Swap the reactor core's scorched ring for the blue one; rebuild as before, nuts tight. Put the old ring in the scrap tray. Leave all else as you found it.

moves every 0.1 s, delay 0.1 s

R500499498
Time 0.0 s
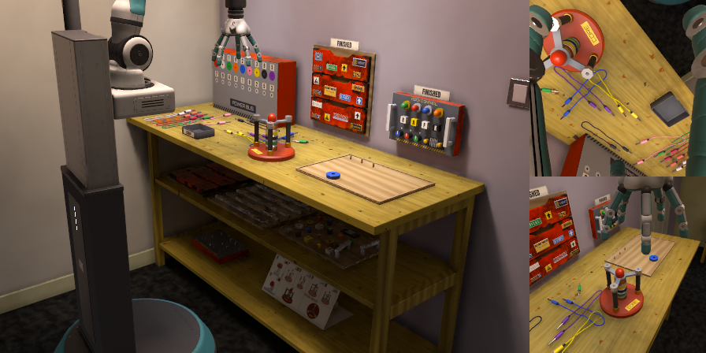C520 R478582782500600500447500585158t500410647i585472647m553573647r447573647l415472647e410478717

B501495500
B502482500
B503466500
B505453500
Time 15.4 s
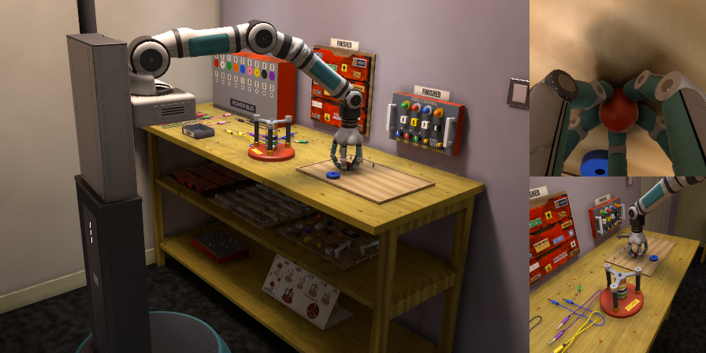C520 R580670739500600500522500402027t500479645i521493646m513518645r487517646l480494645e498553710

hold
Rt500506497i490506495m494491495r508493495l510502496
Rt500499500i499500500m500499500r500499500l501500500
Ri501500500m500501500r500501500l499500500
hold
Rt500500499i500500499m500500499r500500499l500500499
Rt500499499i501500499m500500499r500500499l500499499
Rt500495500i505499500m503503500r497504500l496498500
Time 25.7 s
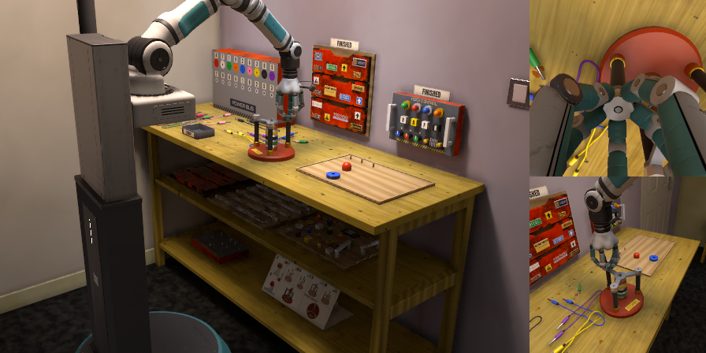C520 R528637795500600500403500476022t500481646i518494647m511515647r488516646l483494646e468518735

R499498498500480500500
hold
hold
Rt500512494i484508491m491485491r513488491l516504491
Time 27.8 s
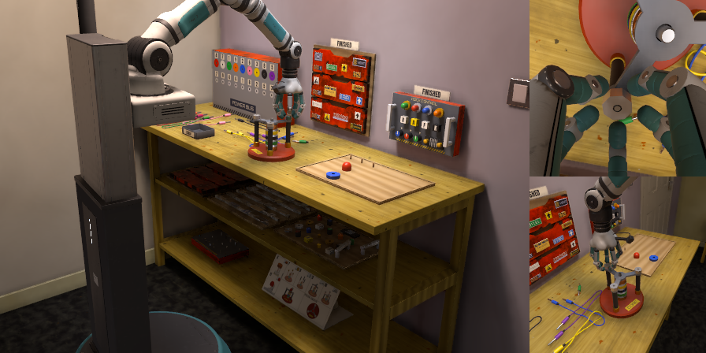C520 R528637795500600500508500600038t500473646i526492647m516522647r484522646l475492647e468518734

R500499498501553500500
R500499498501554500500
R499498499500554500500
R500498499500554500500
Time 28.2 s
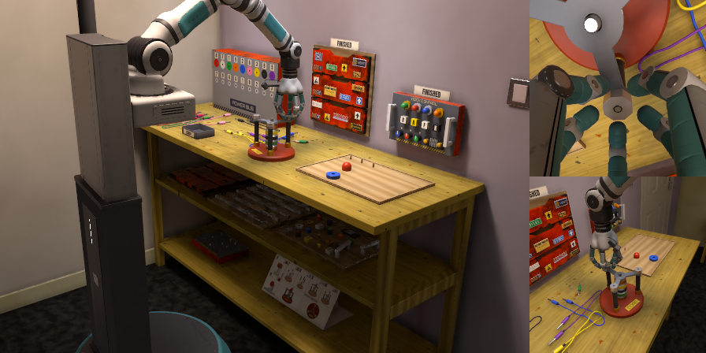C520 R528637795500600500576500565038t500473646i526492647m516522647r484522646l475492647e468517734

R500499499500553500500
R500499498500553500500
R499499498500554500500
R499499498500554500500
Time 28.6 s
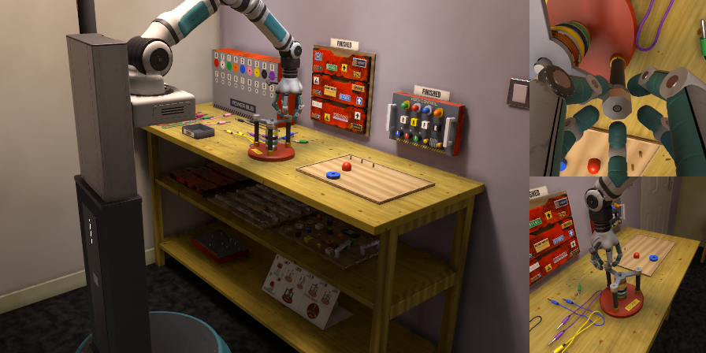C520 R528637795500600500600500492038t500473646i526492647m516522647r484522646l475492647e468518734

R499499499500554500500
R500499499500554500500
R500499499500553499500
R500499498500553499500
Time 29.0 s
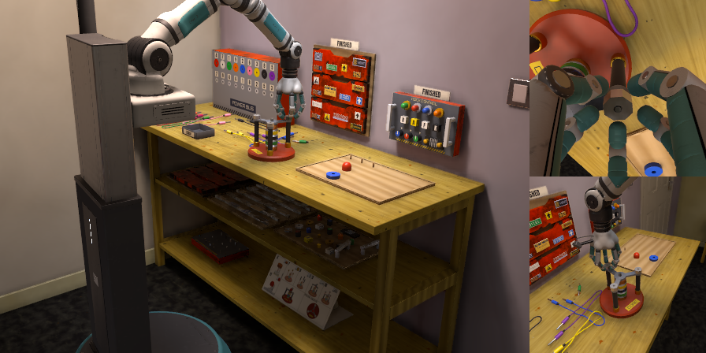C520 R528637795500600500564500423038t500473646i526492647m516522647r484522646l475492647e468518734

R499498498501554500500
R499498498501554500500
R500499499500553500500
R500499499500547500500
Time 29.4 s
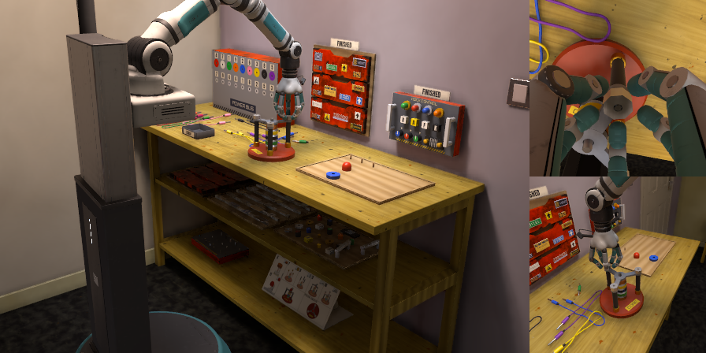C520 R528637795500600500491500400038t500473646i526492647m516522647r484522646l475492647e468517734

R500499499500538500500
R499499498500524500500
R499499498500510500500
hold
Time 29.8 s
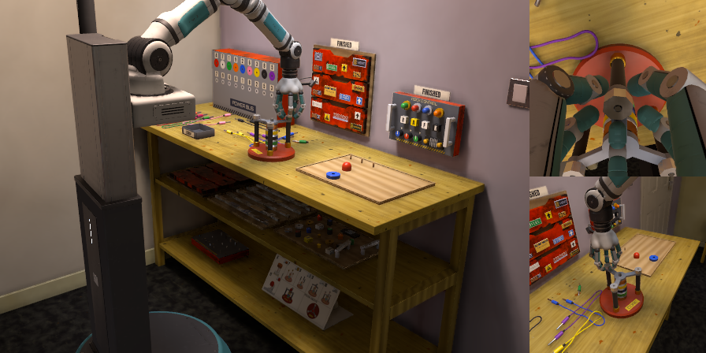C520 R528637795500600500446500416038t500473646i526492647m516522647r484522646l475492647e468517734

hold
R500499499t500502500i498500500m498498500r501499500l503501500
Rt500505500i495501500m497495500r503496500l506502500
Rm497495500
R500500499500497500500t500505500i495501500m496495499r503496500l506502499
R500500499500487500500t500505500i495502500m496495499r503496500l506502499
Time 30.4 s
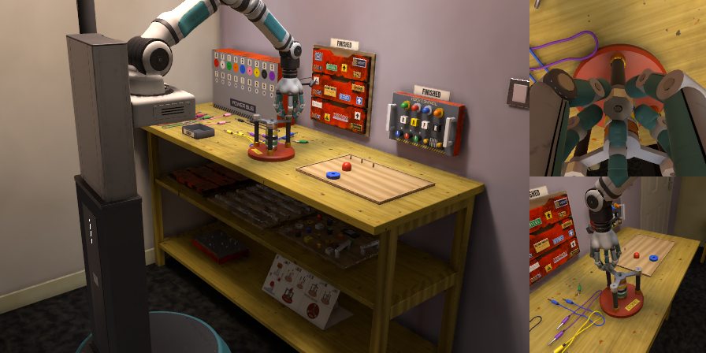C520 R528637795500600500446500416031t500477646i523493647m514519647r486519647l479493647e468518734

R499499498500474500500t500505500i495502500r503496500l501500500
R499499498500461500500t500505500i499500500m500500499r501500500
R500499498500452500500t500503498i495501497m497495497r503497497l506502497
R500499498500447500500t500506496i489503494m494490495r507492495l512505494
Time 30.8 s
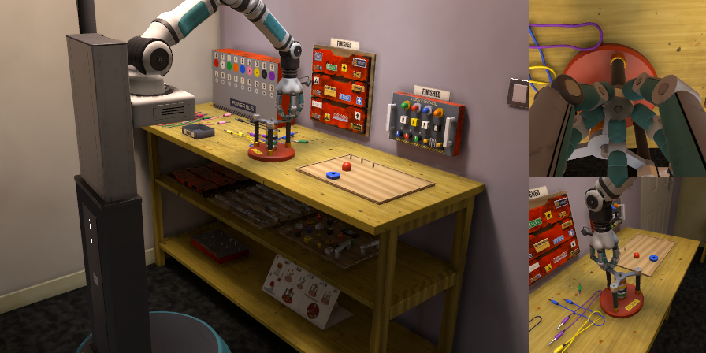C520 R528637795500600500478500402024t500481647i520494648m512517647r488517647l480493648e468518735

R500499498501446500500t500510493i484505491m490486491r510487491l517506490
R500498498501446500500m491487492
R500498499500447500500t500510495
R500498499500447500500r509489493l516506491
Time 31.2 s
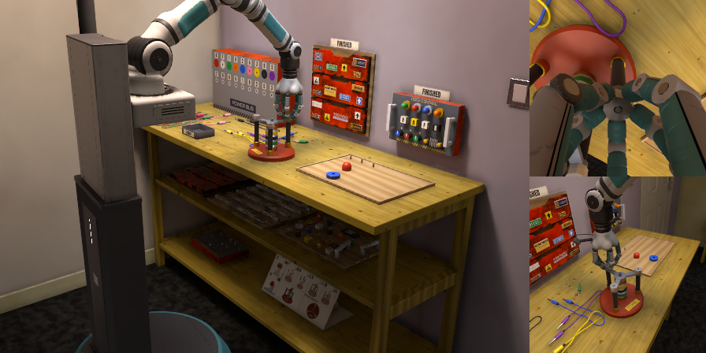C520 R528637795500600500554500416022t500482646i519494646m511516646r488515646l482494646e468517734

R500498499500446500500
R500498499500446500500
R500498499500446500500
R500498499500446500500
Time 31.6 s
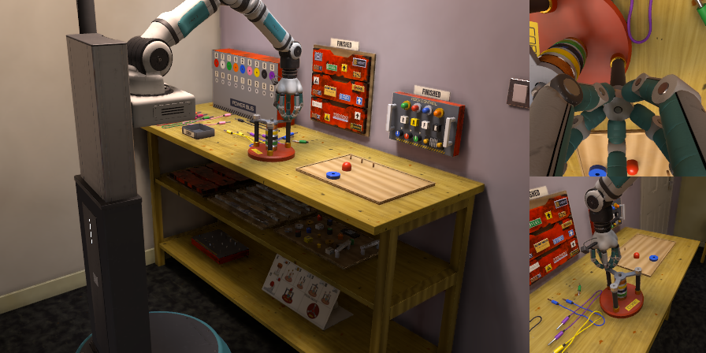C520 R528637795500600500598500478022t500482646i519494646m511516646r488515646l482494646e468518734

R500498499500446500500
R500498499500446500500r510490493
R500498499500447500500
R500498499500447500500
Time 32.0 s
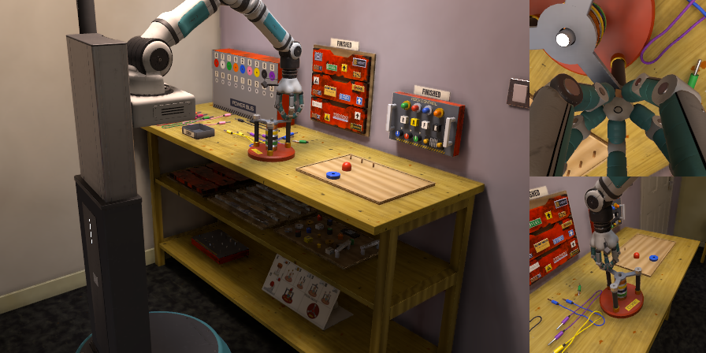C520 R528637795500600500584500554022t500482646i519494646m511516646r488515646l482494647e468518734

R500498499500446500500
R500498499500446500500
R500498499500446500500
R499498499500446500500
